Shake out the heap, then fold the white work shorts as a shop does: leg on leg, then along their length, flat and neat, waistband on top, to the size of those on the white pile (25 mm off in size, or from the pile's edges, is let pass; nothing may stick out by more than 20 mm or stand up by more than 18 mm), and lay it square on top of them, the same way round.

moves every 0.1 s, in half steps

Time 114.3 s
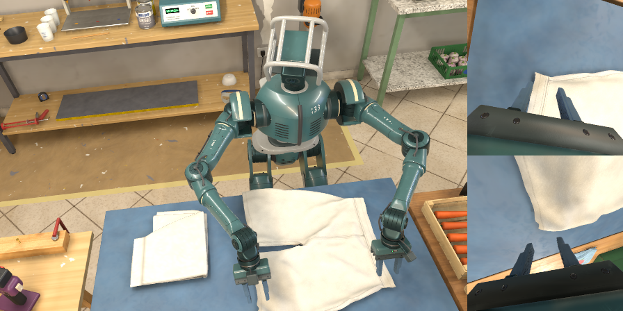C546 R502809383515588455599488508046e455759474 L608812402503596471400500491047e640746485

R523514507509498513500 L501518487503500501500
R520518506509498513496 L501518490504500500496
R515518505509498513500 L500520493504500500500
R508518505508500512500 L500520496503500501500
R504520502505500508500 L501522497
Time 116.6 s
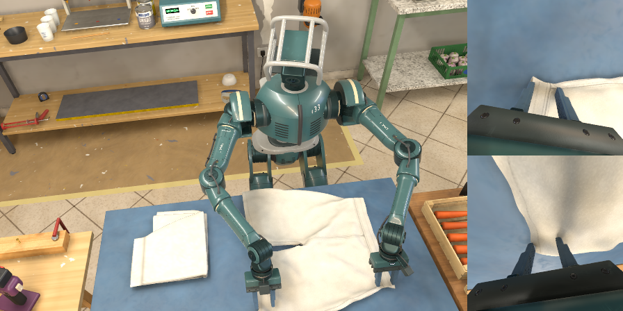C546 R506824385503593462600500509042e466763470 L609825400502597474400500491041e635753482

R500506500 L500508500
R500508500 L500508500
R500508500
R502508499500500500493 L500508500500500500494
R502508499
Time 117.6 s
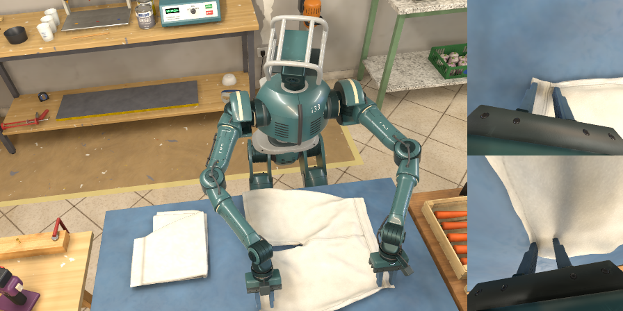C546 R507826385504592462600500509031e467764470 L609825400502596473400500490031e634754482

hold
R496510500501500502495 L500508500503500501494
L500510500
hold
L500510500500500500500
R494510499502500503494 L500508500500500500494
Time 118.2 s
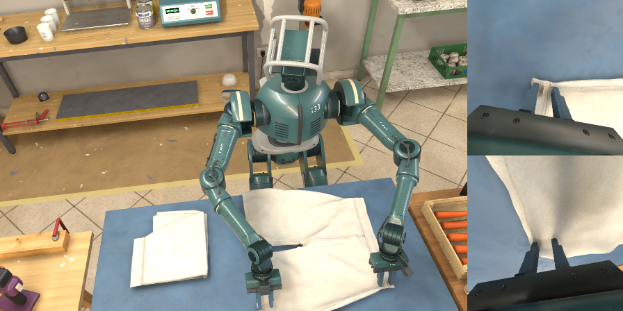C546 R507826385504592462600499510026e467764470 L609825400502596474400500490026e634754482

hold
L503510501
R494510499501502502500
R494510499501502502494 L501510502502500499494
hold
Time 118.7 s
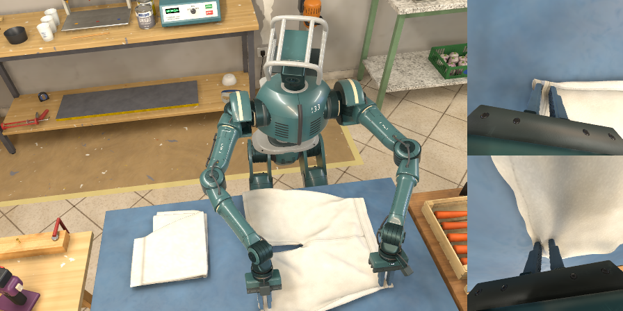C546 R507826385504592462600499510015e467764470 L608825400502596473400500491016e634754482

R496510500 L503510501
hold
R496510500501500502495 L503510501502500499494
hold
hold
hold
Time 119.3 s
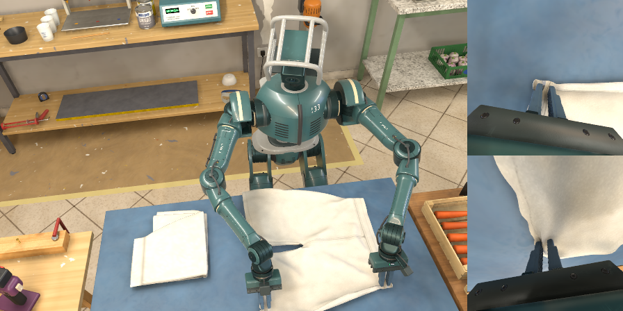C546 R507826385504592462600499510011e467764470 L608825400502596474400500491012e634754482

R494510499502502503496 L504510500502500499494
L504510500502500499494
R493510500501500502500 L506512501
hold
L506510501
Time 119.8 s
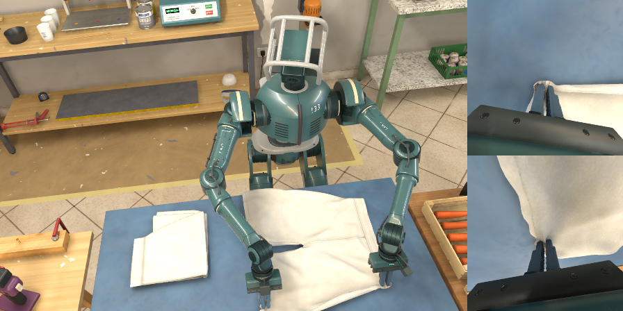C546 R507826385504592462599499510006e467764470 L608825400502596474400499491006e634754482

R493512500501502502490
hold
R493512500504500502500
hold
L506512501
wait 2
L506510501
R494510502
hold
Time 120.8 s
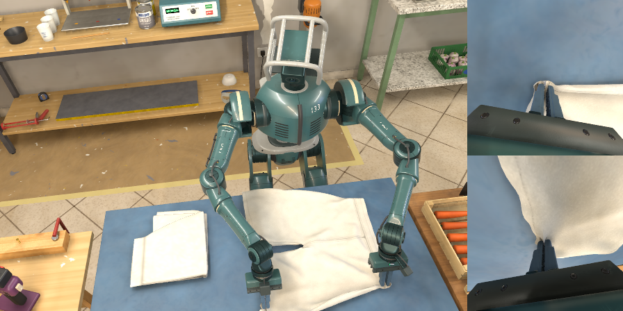C546 R507826385504592462600499510002e467764470 L608825400502596474400499491006e634754482

R493512500 L506512501
hold
L506510501
hold
hold
R493510500
L506512501
hold
hold
L506510501
hold
R493512500
hold
L506512501
hold
R493510500
hold
R493512500 L506510501
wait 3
R493510500 L506512501
hold
hold
L506510501
R493512500
hold
hold
L506512501
hold
R493510500
hold
R493512500
L506510501
hold
hold
R493510500
hold
L506512501
hold
L506510501
hold
hold
R496504500 L503504501
R498494501504502502500 L501496502
R499482503 L499486503503498501500
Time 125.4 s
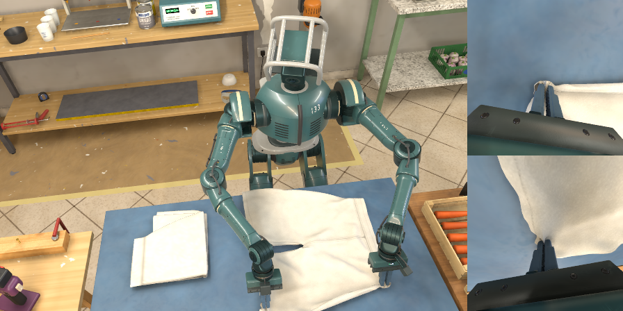C546 R508825385504593464600500509002e467764470 L608824400502597474400499491005e634753482

R501468502503502501500 L498478504503498501490
R502462503 L495472503
R504464507503498501500 L493470504501502502500
R504466509503492501500 L494472506503508501500
R505464511502486503500 L494472509501516497500
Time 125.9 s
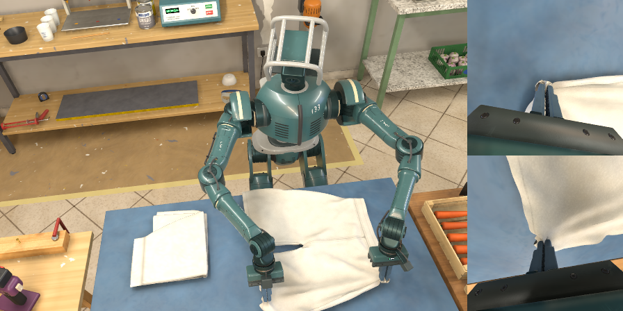C546 R509815387504594466599500513002e466759469 L606817401501597476400499494004e635750482

R506466513502480506500 L492472510501522497500
R504466514502476506500 L493472512502524496500
R503466515500474507500 L496474512501526494500
R498468515500474507500 L497476514500526496500
R499474513502478506500 L500478512501522497500
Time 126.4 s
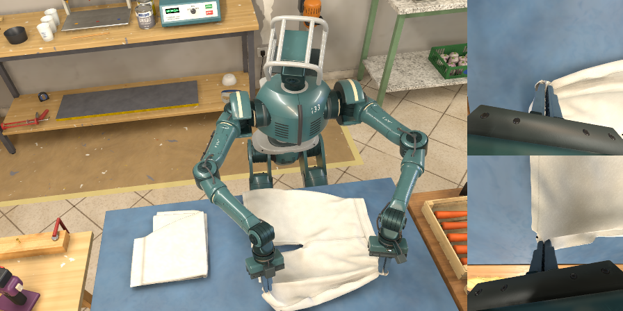C546 R509807390506594467594506533002e462755470 L605810404499597476401503515004e638746484

R500482512500484504500 L499484510501516497500
R500490507 L499492506502510499500
R499496503501498502500
L500500500500500500500
hold
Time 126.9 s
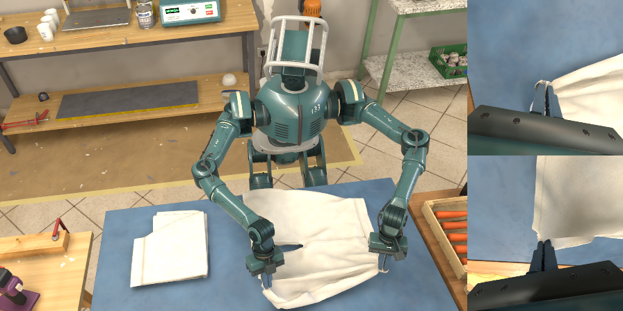C546 R509804392506595468592508539002e462753470 L604808406498597477403504523004e639745484

hold
hold
R501492502499496498500 L498492501500504500500
R503482505499492498500 L496484505500508500500
R500474512498486501500 L497478509501514497500
R500474519500478504500 L498478515500522496500
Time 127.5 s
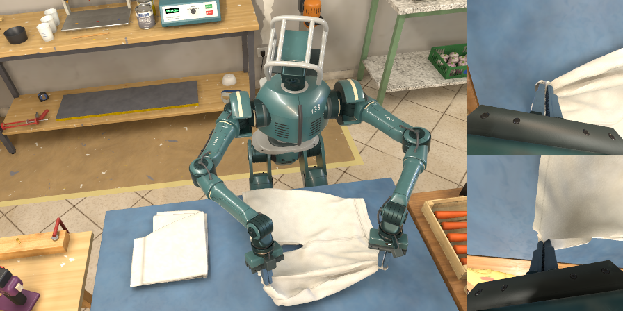C546 R510801393508594468589508545002e460752471 L604805407498597477404505528004e640743485

R499470524500472507500 L497476521500528496500
R497466528501470509500 L497472525500532496500
R497464533501468509500 L497470528501534494500
R497468535501468509500 L498472530501534494500
R496468538500468507500 L497476533501534494500
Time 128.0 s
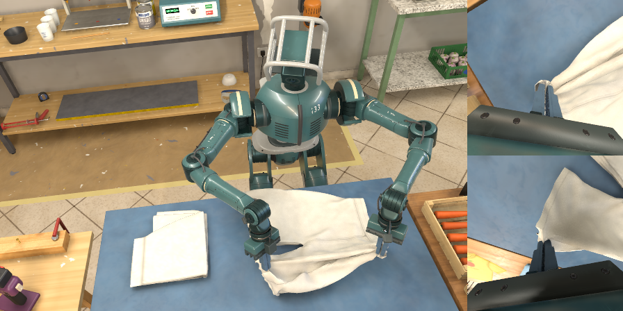C546 R509791402510595471570514570002e454748474 L603797415495597478419509558004e646740489

R496470538500468507500 L500476533500534496500
R496472538500466507500 L498478534500532496500
R495474541501466509500 L498480534501532494500
R494476542501468509500 L498480537501534494500
R493478545500468507500 L499482539500534496500e520484520
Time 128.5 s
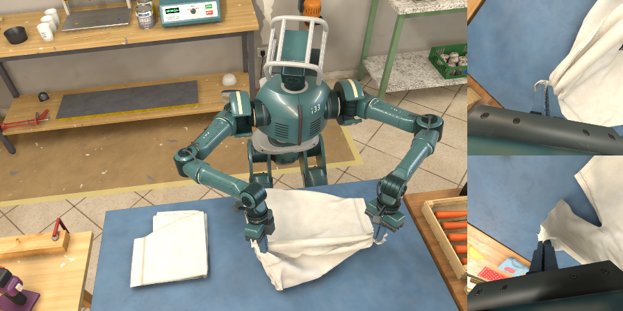C546 R508784413512596474544518588002e447745478 L602791424493597479441513580004e652737494

R493480545498468508500 L500484540500532496500
R491482546498468508500 L500486540500534496500
R491486546500468507500 L500488540500534496500
R491488546500466507500 L500490540498534494500
R492488548498466508500 L501492542498532494500
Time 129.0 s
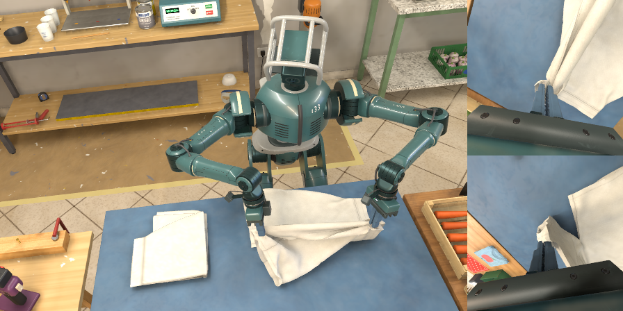C546 R507780426515596476513522597002e440744483 L600787435489597480470516594004e658735500

R491490549498468508500 L502494544500532493500
R490494547498468508500 L502496544500534493500
R490496547498468508500 L501498542498534494500
R490498547498468508500 L503500541498532494500
R491500549500466507500e477492524 L503502541498532494500
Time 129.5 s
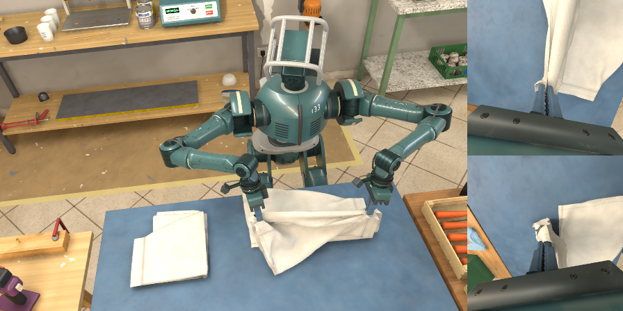C546 R506778440517596479482524595002e434744488 L599786447487597482501519598004e663735505

R490504547500466507500e477494524 L503504541498532494500
R490506547498468508500e481500522 L504504543498534494500
R490508547498468508500e480508520 L503506541497534495500
R489510545498466508500e479506523 L503510541497532495500
R489512545497466507500e480504525 L504512540497532492500
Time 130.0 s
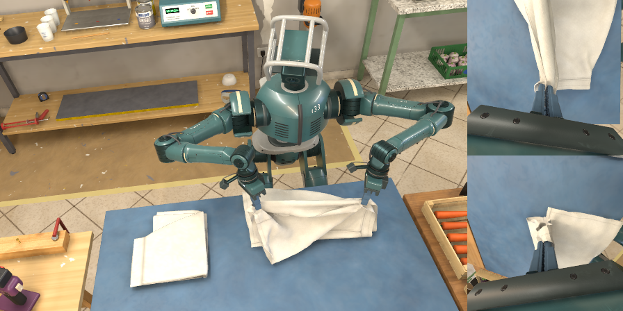C546 R505780453519597482452525584002e429744494 L598788458484597483532522592004e667737511

R488516544497468507500 L503514538497532492500
R488518541497468507500 L504514536497532495500
R490520540498468508500 L507518536498532494500
R489518535498470508500 L508518531497528492500
R488516529497474507500 L506516525497524492500
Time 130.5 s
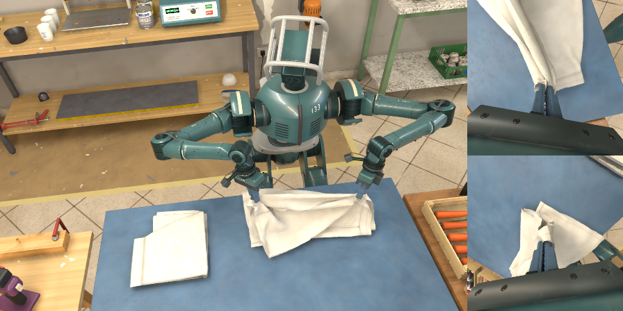C546 R504784463521597484431526567002e424747500 L597791467482597484556524579004e670740516

R489512519499482506500 L506512517498518494500
R489508509500490504500 L509508511500510496500
R491504504500496504500
hold
hold
hold
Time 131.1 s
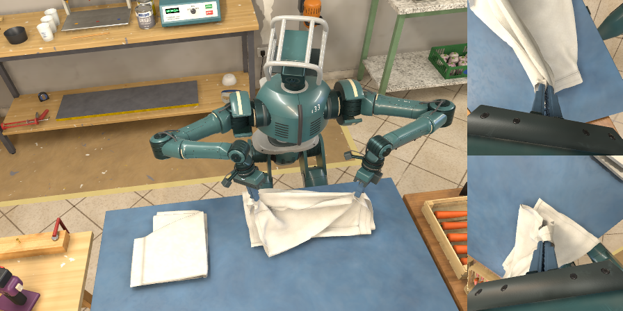C546 R504786466522596485425527560002e423747502 L597792470480597484563525573004e671741517

R489500502502504506500 L511504502502496492500
R489500505503508508500 L512506507503492491500
R491502508504514507500 L508508509506484491500e496488493
R496506512508522505500 L505510511508476495500
R494512513510528501500 L505510511508470497500
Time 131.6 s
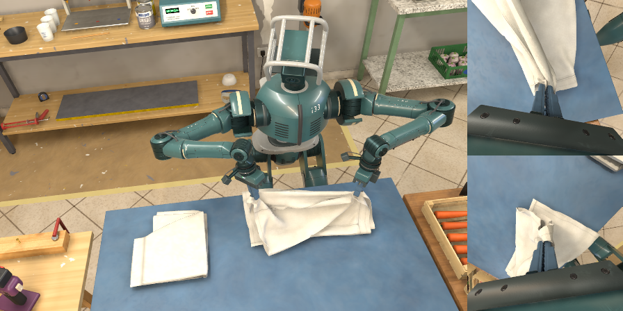C546 R504787469519597486433523571002e424747501 L596794472484598486553520582004e671739516

R492514517512532500500 L507512515510466501500
R490516518512536500500 L507514515510464501500
R492516517512536500500 L507516515510462501500
R493516514511536498500 L507516515510462501500
R493516514511536498500 L507514515510462501500
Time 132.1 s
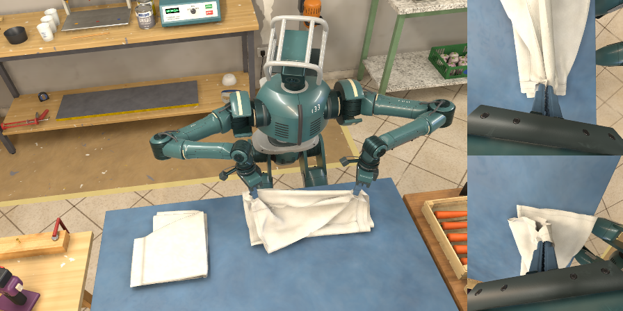C546 R503791473518598490459516590002e423748503 L596797476484598489523514596004e671741517

R493516514512538500500 L506514513512462500500
R493518514512538500500 L506516513512462500500
R493518514512536500500 L506516513510462501500
R494518513512536500500 L506516513510462501500e503498505
R494518513510536501500e494500506 L505516511510462501500
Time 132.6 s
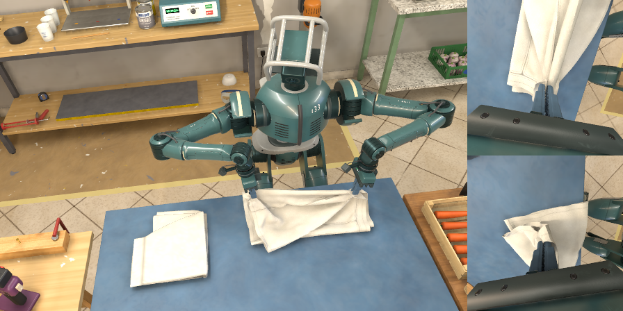C546 R502796477517598495492507599002e422750504 L597801480484599493490505599004e672741518

R493520512510538501500e496500505 L504516509510462501500
R495520510509538499500e497502507 L505516511509462499500
R495520510509536499500 L505516511509462499500
R494520509510536501500 L504516509510462501500
R495520508510538501500 L504516507510462501500
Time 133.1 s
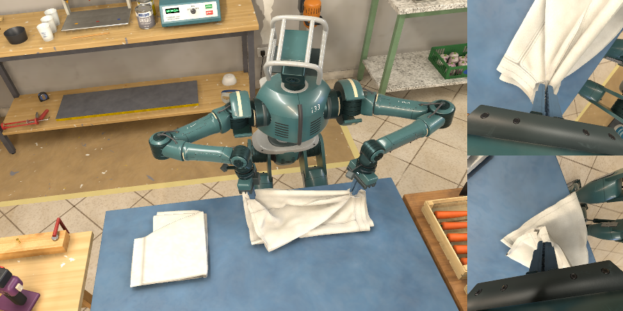C546 R502801480517599498525498597002e421751506 L597805483484599496457497590004e672742518

R497520509510538501500 L504518507509462499500
R497522509510538501500 L503518508509462499500
R497522507507538500500 L503518508507462500500
R497522507507536500500 L504518507507462500500
R497522507508536502500 L504518507510462501500
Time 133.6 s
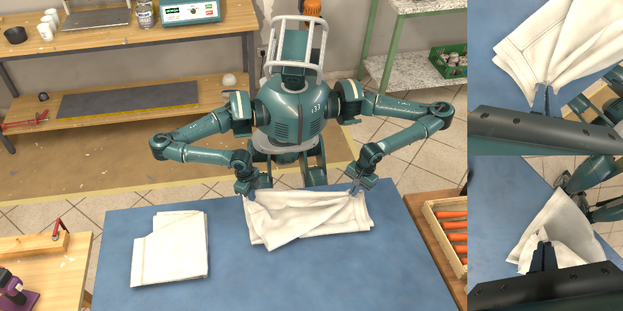C546 R501807483516599500556491583002e421753507 L597809485485599498430491570004e673745518

R496522505508538502500 L503518505510462501500
R498522504509538499500 L502518503507462500500
R498522504507538500500 L502518503507462500500
R498522504508536502500 L502518503509462499500e502500499
R499522503507536500500e500502500 L502518503509464499500
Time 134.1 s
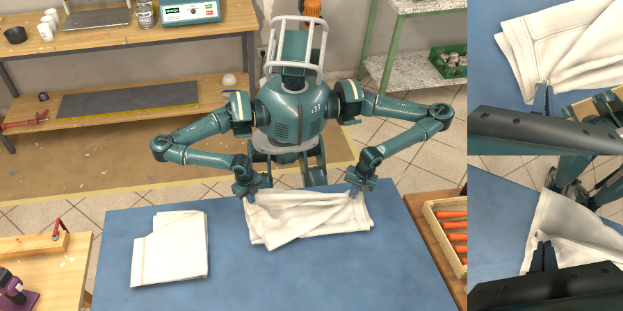C546 R501812484515599502579487560002e421755507 L598814486484599500411486544004e673746518

R498522501507536500500 L501518502507464500500
R498520501506534501500 L501518502507464500500
R499520503506530501500 L501516502504468500500
R499516503504526500500 L501512502504474500500
R500510500503518501500 L501508502504482500500
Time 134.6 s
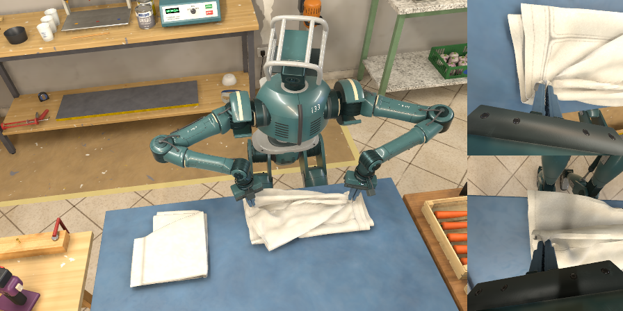C546 R500818484515599503593484533002e421756507 L598818486485599500402485515004e672748518

R500506500503512501500 L502506499503490501500
L500504500500496500500
L500500500500498500500
hold
hold
hold
